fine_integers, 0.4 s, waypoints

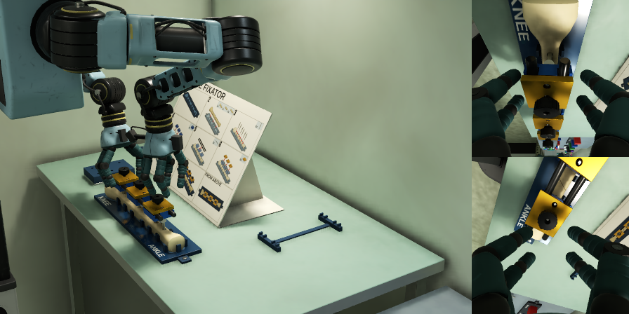R 310 -39 140, 4 -7 -100, 86 50 0, 40, tips 18 -28 131, 19 28 131, -19 28 131, -19 -28 131. L 298 170 85, 1 -34 -94, 100 1 1, 69, tips 18 43 131, 19 -43 131, -19 -43 131, -19 43 131. Base. Camera -315 -1367 795, 48 79 -37, 85 -52 0
30956,-3876,14048,15297,26604,-671,3990,1848,-2804,13095,1857,2806,13109,-1857,2816,13072,-1857,-2790,13055,29789,17044,8529,20238,20377,-3480,6920,1850,4286,13094,1857,-4254,13090,-1857,-4269,13076,-1857,4310,13095,0,0,0

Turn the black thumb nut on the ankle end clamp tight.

30565,-3741,13600,15296,26602,-674,4024,1848,-2805,13091,1857,2830,13109,-1857,2841,13073,-1857,-2814,13055,29786,17040,8531,20243,20383,-3473,4774,1850,3492,13099,1857,-3385,13095,-1857,-3399,13081,-1857,3439,13100,1,0,1
